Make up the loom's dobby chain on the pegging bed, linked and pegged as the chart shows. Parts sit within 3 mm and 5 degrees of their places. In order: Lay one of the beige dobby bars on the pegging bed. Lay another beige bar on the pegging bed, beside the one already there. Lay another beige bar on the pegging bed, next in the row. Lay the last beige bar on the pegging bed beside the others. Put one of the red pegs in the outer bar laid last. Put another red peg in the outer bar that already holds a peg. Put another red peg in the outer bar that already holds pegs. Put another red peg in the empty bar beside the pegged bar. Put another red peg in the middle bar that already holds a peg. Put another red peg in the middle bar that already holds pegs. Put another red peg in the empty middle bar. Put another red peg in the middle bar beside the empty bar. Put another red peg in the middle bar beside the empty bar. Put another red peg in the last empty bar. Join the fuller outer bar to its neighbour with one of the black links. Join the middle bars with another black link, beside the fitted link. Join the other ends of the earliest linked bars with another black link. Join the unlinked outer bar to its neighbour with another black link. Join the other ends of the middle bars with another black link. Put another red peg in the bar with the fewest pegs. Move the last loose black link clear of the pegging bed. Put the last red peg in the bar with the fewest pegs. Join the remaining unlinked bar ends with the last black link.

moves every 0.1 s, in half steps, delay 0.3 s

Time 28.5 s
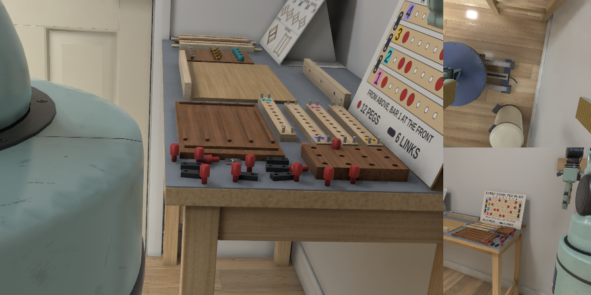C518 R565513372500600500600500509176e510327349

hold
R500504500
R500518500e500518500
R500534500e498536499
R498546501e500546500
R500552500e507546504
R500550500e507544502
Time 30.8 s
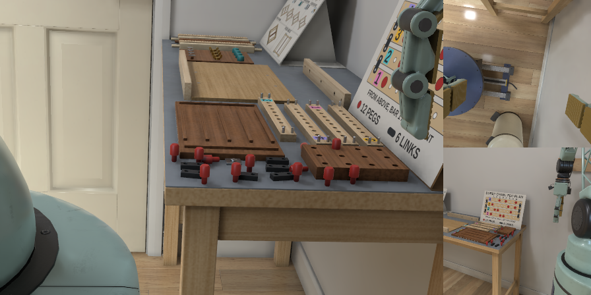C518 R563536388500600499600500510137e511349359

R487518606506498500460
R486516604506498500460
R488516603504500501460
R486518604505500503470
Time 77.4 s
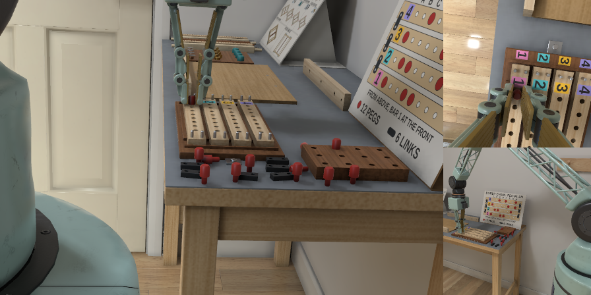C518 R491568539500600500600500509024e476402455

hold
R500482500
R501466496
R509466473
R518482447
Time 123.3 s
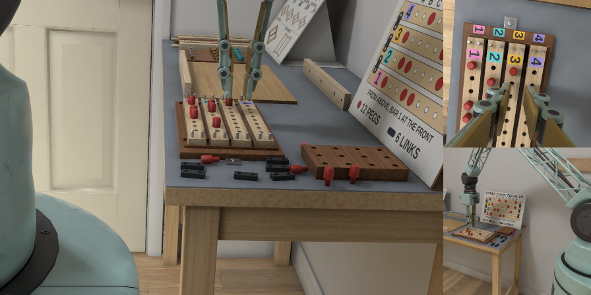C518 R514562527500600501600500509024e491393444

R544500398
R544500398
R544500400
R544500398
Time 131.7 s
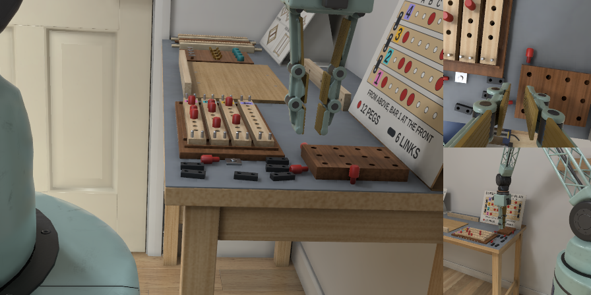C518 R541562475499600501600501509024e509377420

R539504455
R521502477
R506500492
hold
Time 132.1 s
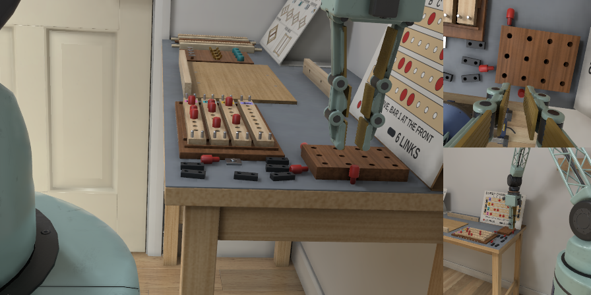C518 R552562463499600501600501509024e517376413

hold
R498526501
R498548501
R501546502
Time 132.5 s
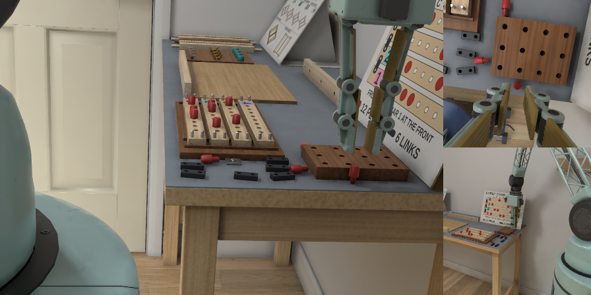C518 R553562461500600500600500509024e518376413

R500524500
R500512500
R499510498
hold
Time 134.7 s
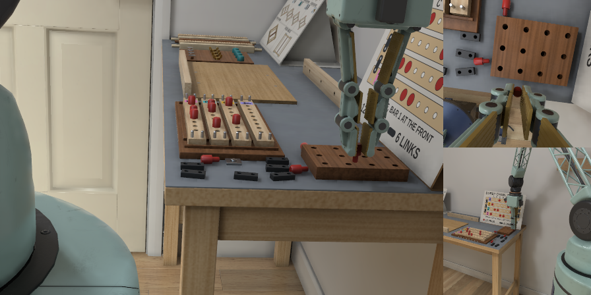C518 R551561463500600500600500509012e516376413

R429496564
R428498562
R428500562
R428502562
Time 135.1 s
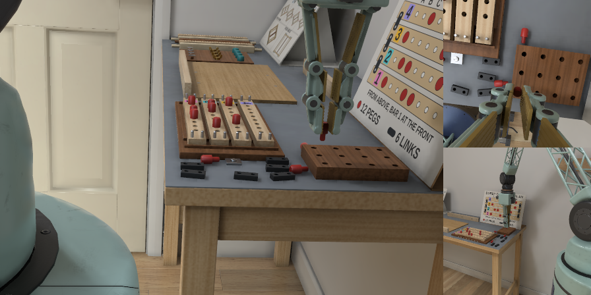C518 R538559475501600499600499508012e505375419

R428502562
R432504561
R442506552
R455508538
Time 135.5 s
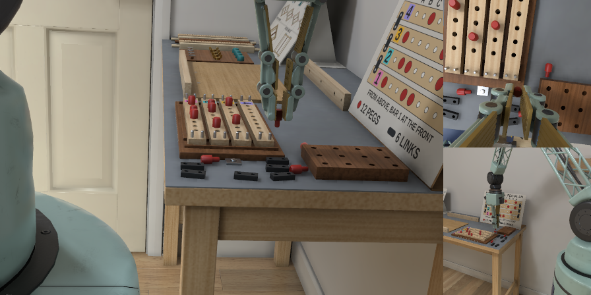C518 R522559488501600499600499508012e495378427

R475504522
hold
hold
hold
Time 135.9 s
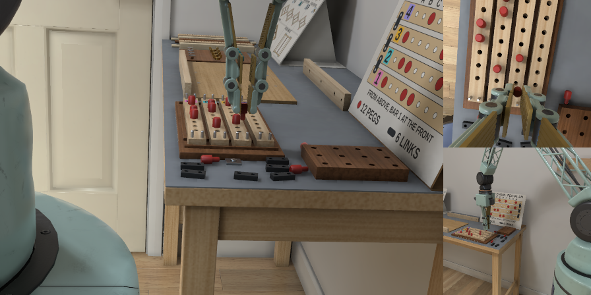C518 R512560497501600499600499509012e489380432

hold
hold
R500518500
R500534500
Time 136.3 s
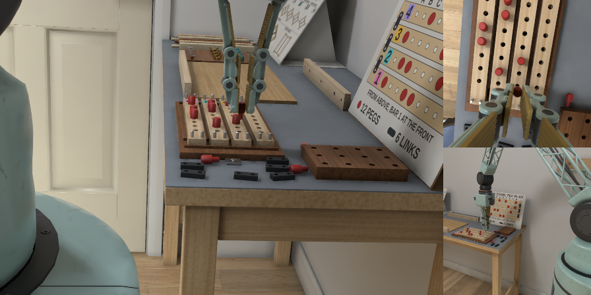C518 R512560497500600500600500508012e490380432

R502532499
R501518498
R500516500
R498518501
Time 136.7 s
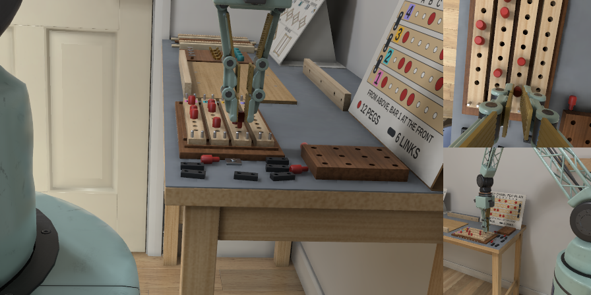C518 R512565497500600499600500508012e491383435

R500512500
hold
hold
hold
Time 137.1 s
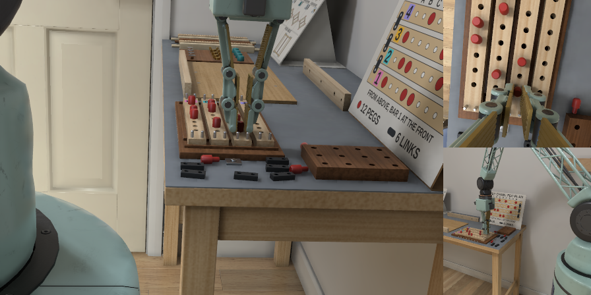C518 R512568497500600500600500508012e491385436

R500500500500500500511
hold
hold
hold
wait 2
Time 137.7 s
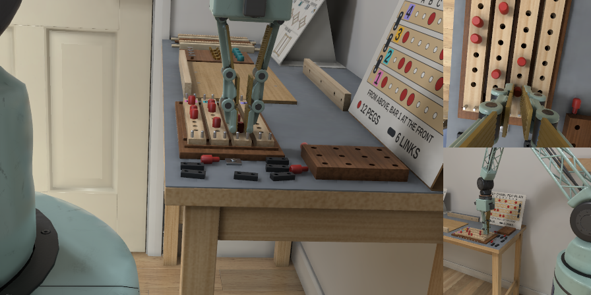C518 R512568497500600500600500509020e491385436

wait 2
R500482500
R502466501498500501500
R511466501487500499500
R524478504475500499500
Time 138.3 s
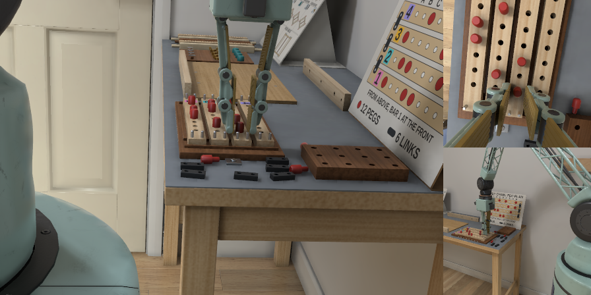C518 R512567497500600500600500508024e491384436

R535488507462500496500
R545490504453500495500
R547500505449500496500
R547502505448500494500
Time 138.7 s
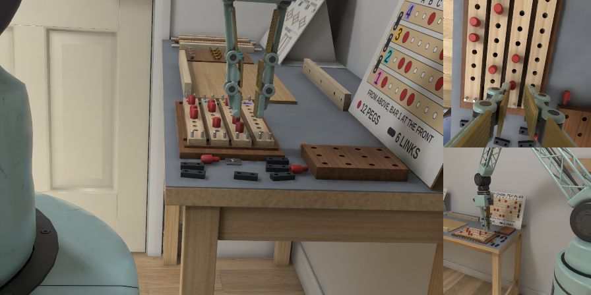C518 R517560498501599484600501508024e492387439

R545504506450500493500
R541504505452500493500
R540506503454500492500
R538510502457498494500
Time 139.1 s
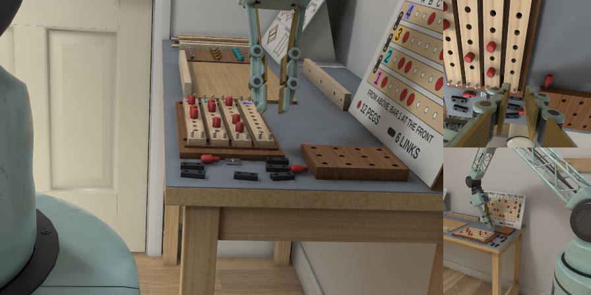C518 R527560499502587451600502508024e497409455

R536516502457498496500
R532522501459498495500
R530532502463498494500
R518526499476498495500
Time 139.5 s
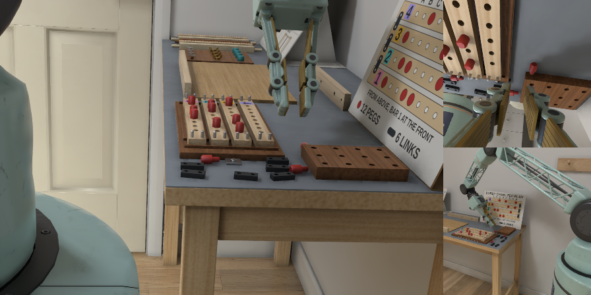C518 R535561500504569427600502507024e501436469

hold
R499500496495498497500
R500502500
hold
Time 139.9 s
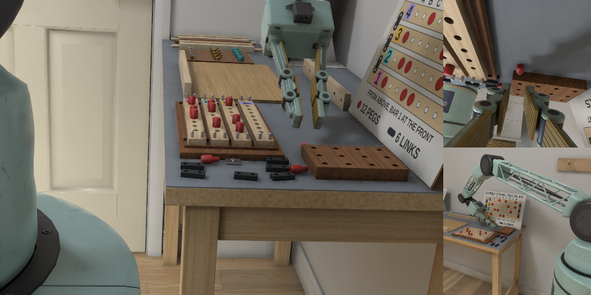C518 R539565500505555417600501507024e503456475

R500502500
R500516500500498500500
R500534500
R500540500500498500500
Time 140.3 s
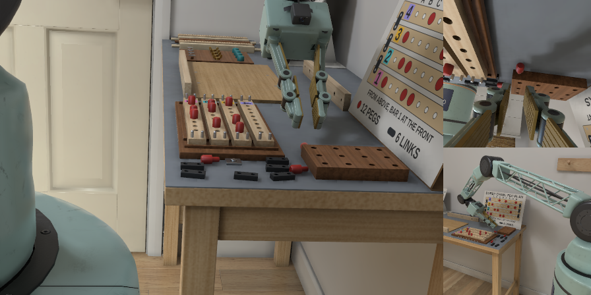C518 R539565500506554416600500507024e503457476

R500534500
R500522500
R500512500
hold
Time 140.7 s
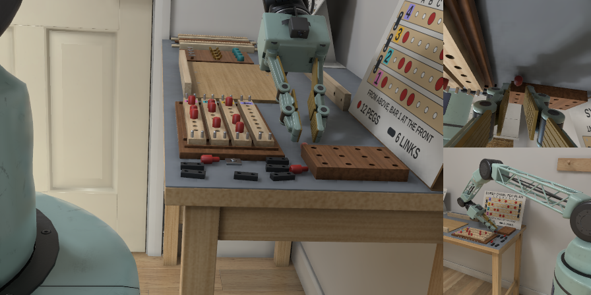C518 R539573500507554416600500508024e503463477

hold
R500500500502500501476
hold
hold
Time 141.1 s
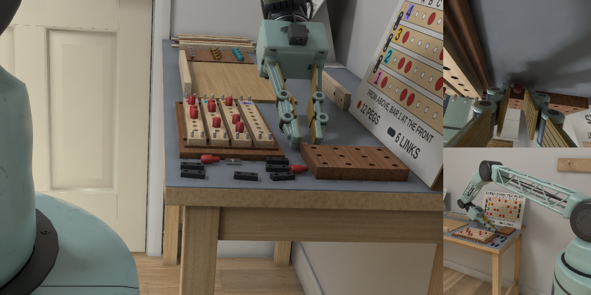C518 R539574500507554416600500509024e503463477

hold
hold
hold
R500480500
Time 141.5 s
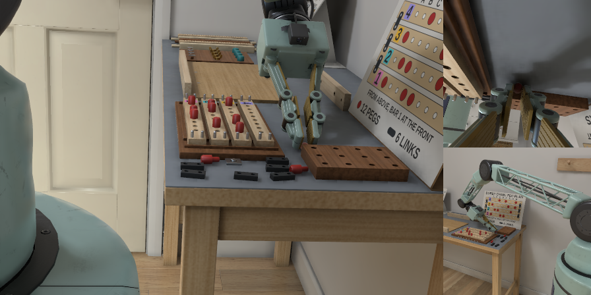C518 R539574500507555417600501509013e503463477

R500460500
R500440500
R499436502501502496500
R489450512512508482500
R479472523524514466500
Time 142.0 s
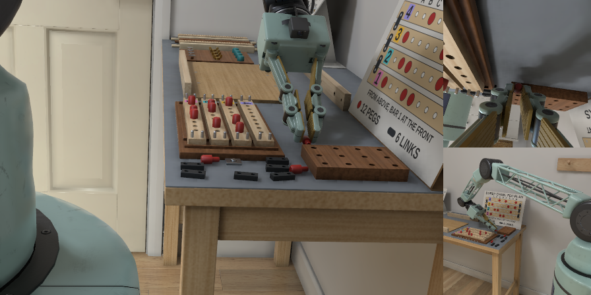C518 R539568500507555417600500509013e502456476

R471486529536522452500
R469490536544528444500
R465492537551530446500
R467496538555530451500
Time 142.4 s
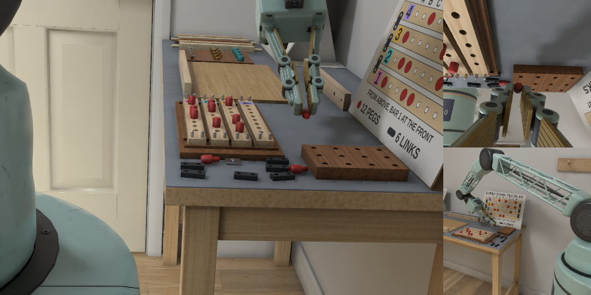C518 R536559503512563423598481500013e496441472

R469498536554532455500
R468498534554532462500
R470498534552532464500
R471496531551532469500
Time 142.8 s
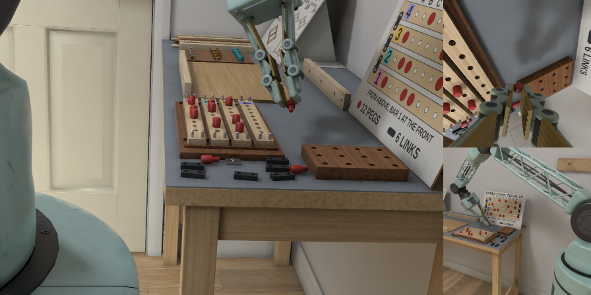C518 R529559511526579444579449465013e485420465

R473498531549530474500
R474498526547530476500
R474500526546528480500
R476502526543526483500
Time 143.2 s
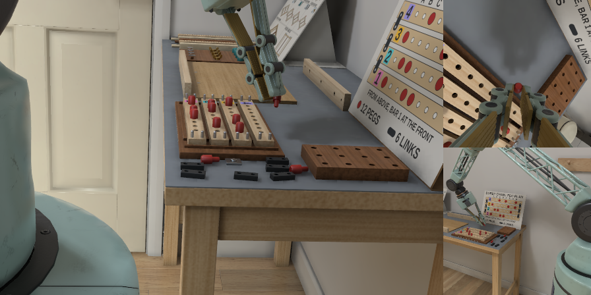C518 R523559518538586467551451430013e475406458

R479502523541524484500
R481504522539524485500
R479508523540524487500
R479512521538522489500
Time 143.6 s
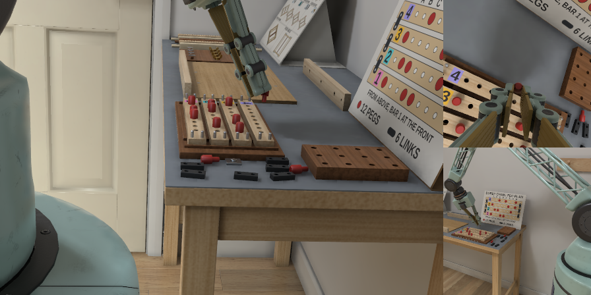C518 R518559524547588487527472408013e468399454

R487510512525514493500
hold
R501502502502500501500
hold
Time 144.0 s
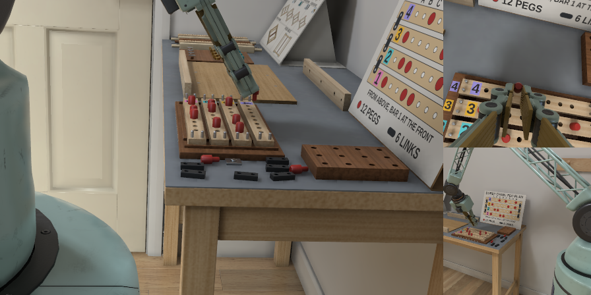C518 R513561529554584503509498400013e462397453

hold
R500516500
R500532500
R500532500
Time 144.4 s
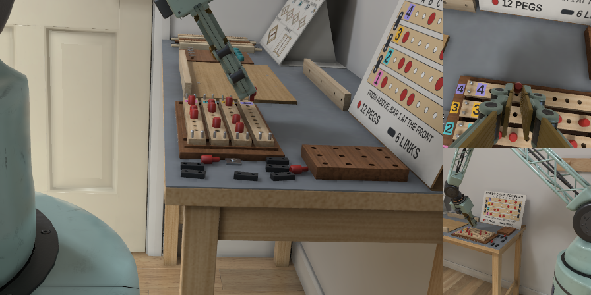C518 R513561529554584505508500400013e462397453

R500520500
R500512500
R500512500
R500508500
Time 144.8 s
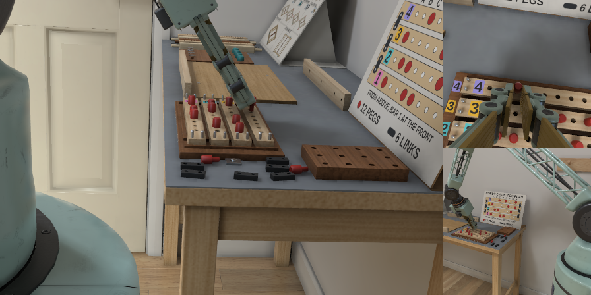C518 R513567529555584504508500400013e462401456

hold
hold
hold
R498502501500500500510
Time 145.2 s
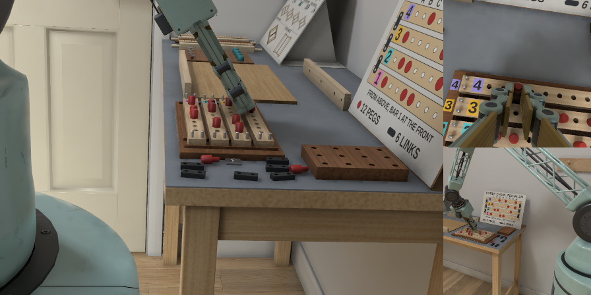C518 R513568529555584505508500400013e463402457

R498502501500500500508
hold
hold
hold
hold
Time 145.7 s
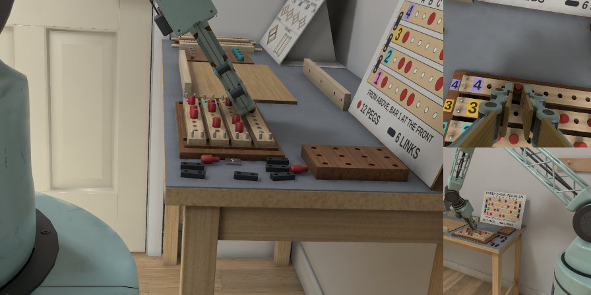C518 R513568529555584504508500400021e463402457

hold
hold
R498482499
R496464495501500502500
R499464473500502508500
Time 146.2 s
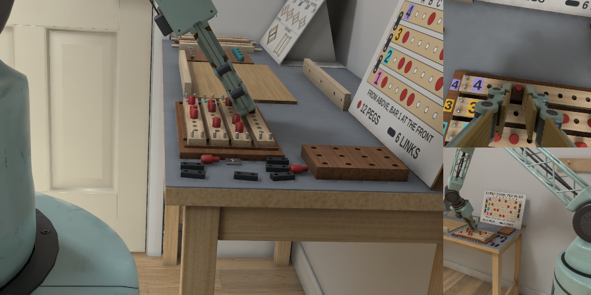C518 R513568529555584505509500400021e463402457

R502482449500504515500
R503494424500506521500
R501494408501506525500
R503496401499508525500
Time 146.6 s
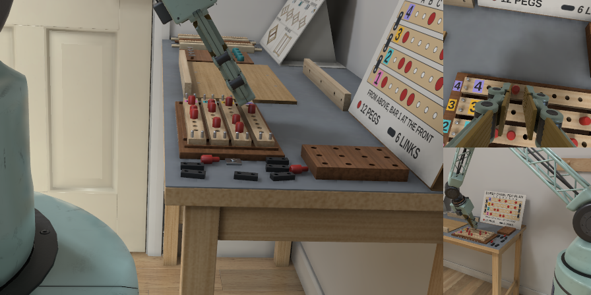C518 R513563525552585505508501400021e464394451

R502500399498508528500
R502502399498508528500
R504500399498508528500
R502500399496508528500
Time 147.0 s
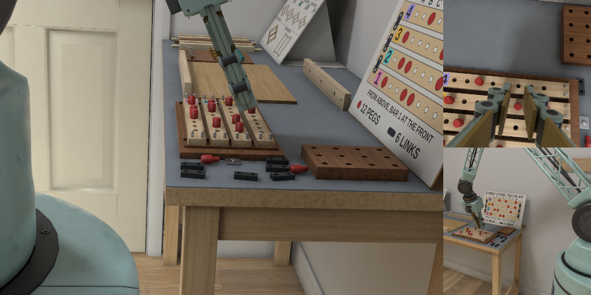C518 R513562506538592504503503400021e473382439

R504502399496510528500
R504504399496510528500
R503508401494508529500
R503512416495506524500
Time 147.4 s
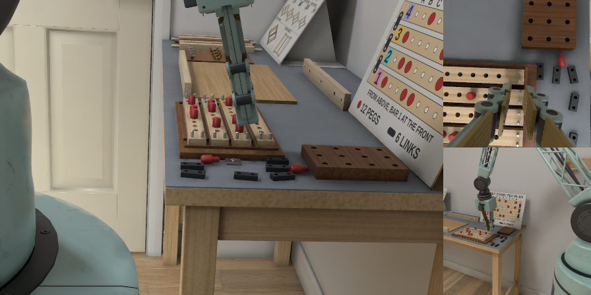C518 R513562484520598503498504400021e483374427

R502512435495506518500
R500510465495504512500
hold
hold
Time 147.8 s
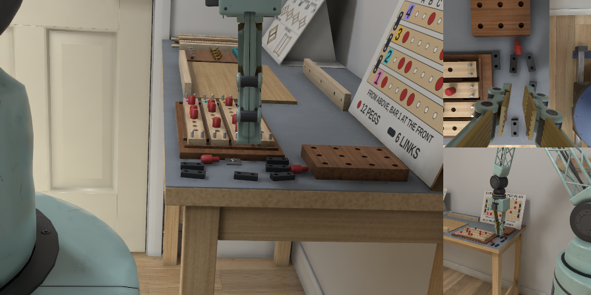C518 R514563465504600502492502400021e493371419

R500500500
R499504498
R497524497
R495546497
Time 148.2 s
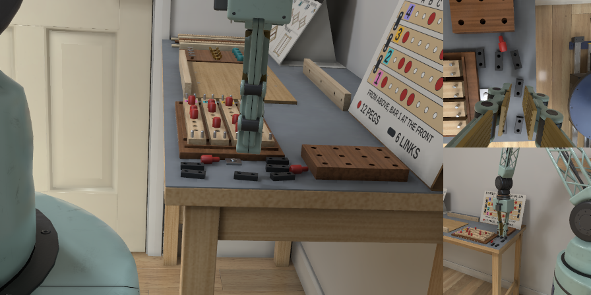C518 R514564462500600500491500400021e495371419

R498548499
R499534498
R500518500
R500510500
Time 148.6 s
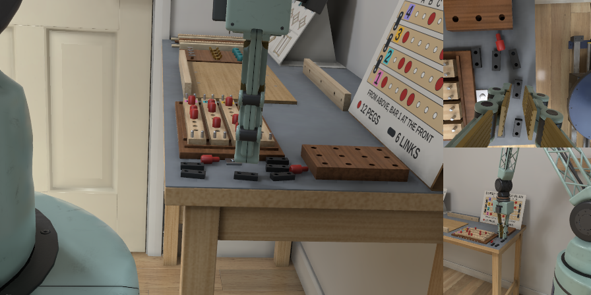C518 R513571462500600500491499400021e497377425

hold
hold
hold
R500500500500500500479
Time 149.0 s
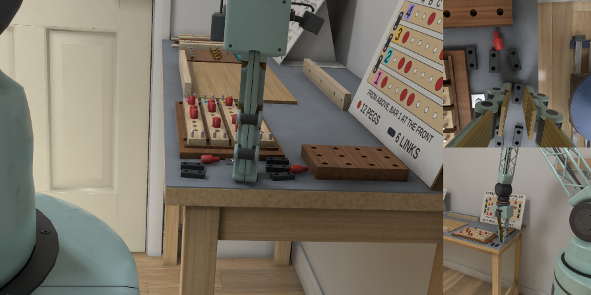C518 R513575462500600500491500400021e498379427

hold
hold
hold
hold
hold
